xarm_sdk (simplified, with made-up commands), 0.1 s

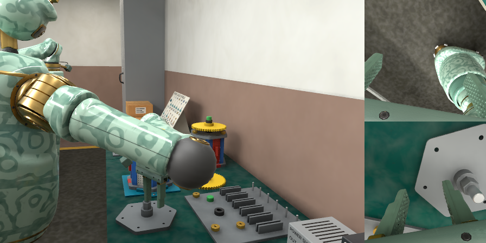R 345 -267 97, 0 0 -100, 4 100 0, 46. L 382 399 322, 0 1 -100, 0 -100 -1, 110. Base. Camera -184 -834 487, 74 65 -20, 66 -75 1
right.set_servo_cartesian([345.4, -266.8, 97.0, 179.9, -0.2, 177.4])
right.set_gripper_position(355)
left.set_servo_cartesian([381.8, 398.8, 322.5, -179.5, 0.2, 0.0])
left.set_gripper_position(850)
base.move(0.0, 0.0, 0.0)

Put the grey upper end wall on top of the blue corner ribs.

right.set_servo_cartesian([346.0, -265.8, 98.6, 179.9, -0.2, 177.4])
left.set_servo_cartesian([381.8, 399.0, 322.4, -179.5, 0.2, 0.0])
